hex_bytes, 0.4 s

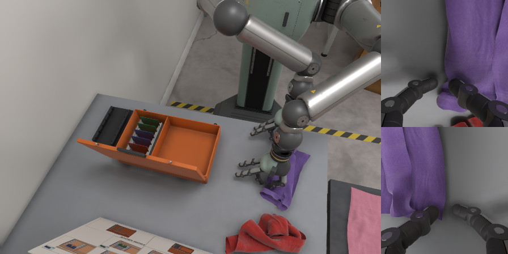R 263 877 500, -16 94 -31, -90 -1 43, 13, tips 0 -15 144, 23 103 129, 0 16 147, -23 99 132. L 188 877 337, -15 96 -21, 89 4 -46, 12, tips 0 14 144, 23 -103 129, 0 -16 147, -23 -99 132. Base. Camera 896, -7 83 55, 100 9 0

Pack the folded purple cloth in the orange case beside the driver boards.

7FF7AF805800800800D8F8007DF80A80080080080080080080080080080284E7FD800800800D5C800823806800800800800800800800800800800800800
